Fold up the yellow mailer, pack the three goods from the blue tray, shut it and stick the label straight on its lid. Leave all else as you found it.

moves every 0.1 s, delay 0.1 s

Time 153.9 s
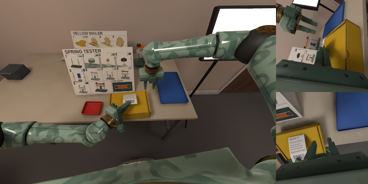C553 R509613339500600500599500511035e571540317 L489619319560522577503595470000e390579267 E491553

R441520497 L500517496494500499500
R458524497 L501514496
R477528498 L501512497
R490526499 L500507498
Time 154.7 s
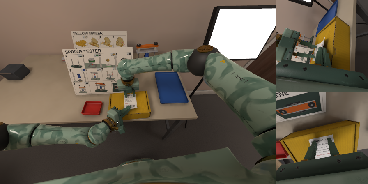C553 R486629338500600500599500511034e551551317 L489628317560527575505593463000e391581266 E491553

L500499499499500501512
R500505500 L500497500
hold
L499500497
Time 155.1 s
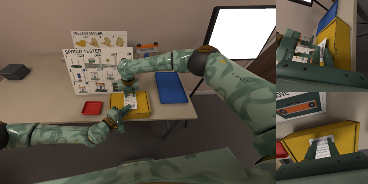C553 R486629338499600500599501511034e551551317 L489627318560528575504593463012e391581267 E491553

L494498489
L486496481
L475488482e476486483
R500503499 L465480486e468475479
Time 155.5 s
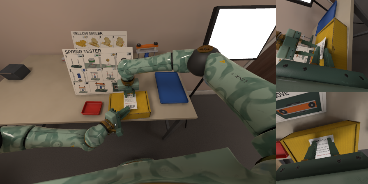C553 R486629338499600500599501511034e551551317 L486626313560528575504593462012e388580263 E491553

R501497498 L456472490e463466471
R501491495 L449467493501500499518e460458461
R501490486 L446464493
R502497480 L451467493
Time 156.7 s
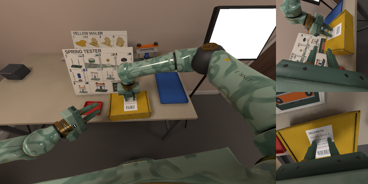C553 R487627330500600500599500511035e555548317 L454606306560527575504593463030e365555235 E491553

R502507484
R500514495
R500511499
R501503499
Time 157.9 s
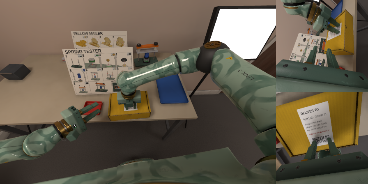C553 R488630318500600500599500511034e556549318 L454606306560527575504593463030e365555235 E491553

hold
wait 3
L500499501
hold
hold
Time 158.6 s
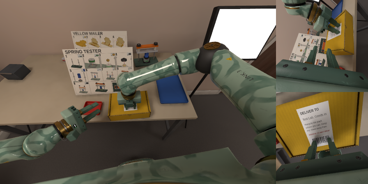C553 R488630318499600500599501511035e556549318 L454606306560527575504593463030e365555236 E491553

hold
R508479500
R518455501499500502500
R537455502499500505500
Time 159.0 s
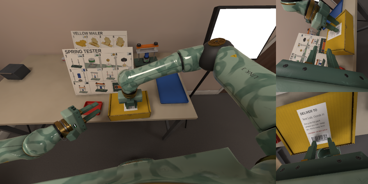C553 R491624318499600500599501511035e558546318 L454606306560527575504593463030e365555235 E491553

R555472502499500507525
R562479503499500508500
R564480503498500508500 L501500500
R563481502498500508500
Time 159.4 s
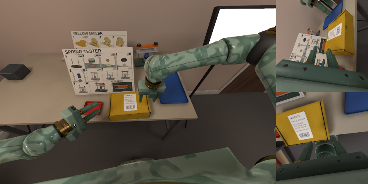C553 R517610320486599499598514511060e594537310 L454606306560527575504593463030e365555235 E491553

R558482502499500507500
R536488501499500504500
R513496500
hold
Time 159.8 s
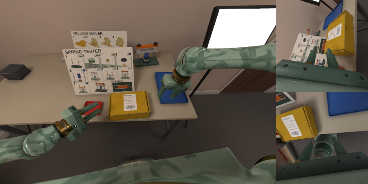C553 R533605321479598498597521510060e611537299 L454606306560527575504593463030e364555236 E491553

hold
hold
hold
R501499500
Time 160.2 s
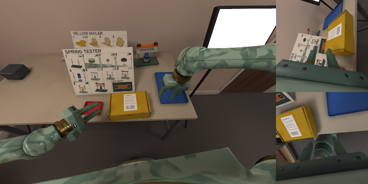C553 R534605320479598498597521510060e612537298 L454606306560527575504593463030e365555236 E491553

hold
R501500500
hold
hold
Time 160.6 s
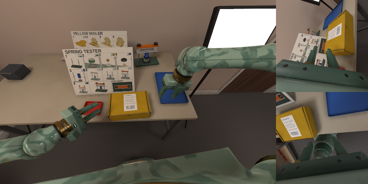C553 R534605321480598498597521511060e612537298 L454606306560527575504593463030e365555236 E491553

hold
hold
hold
hold
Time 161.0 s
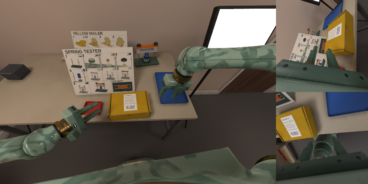C553 R534605321480598498597521511060e612537298 L454606306560527575504593463030e365555236 E491553

hold
hold
hold
hold
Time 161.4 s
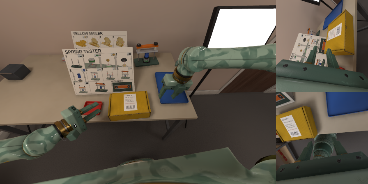C553 R534605321480598498597521510060e612537298 L454606306560527575504593463030e365555236 E491553

done
